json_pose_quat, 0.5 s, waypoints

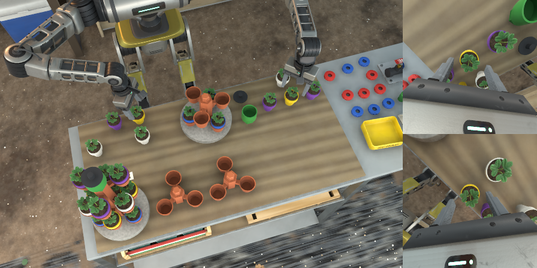R 361 -142 111, 7 12 -99, 86 -50 0, 72. L 451 449 110, 10 -10 -99, -71 -70 0, 72. Base. Camera 1114 -66 1325, -43 10 -90, 27 96 -3
{"right": {"position": [0.361, -0.142, 0.111], "rotation": [0.034, -0.865, -0.497, -0.061], "gripper": 0.072}, "left": {"position": [0.451, 0.449, 0.110], "rotation": [0.025, 0.920, -0.386, 0.063], "gripper": 0.072}, "base": [0.000, 0.000, 0.000]}

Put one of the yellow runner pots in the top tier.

{"left": {"position": [0.452, 0.450, 0.061], "rotation": [0.025, 0.922, -0.382, 0.063]}}
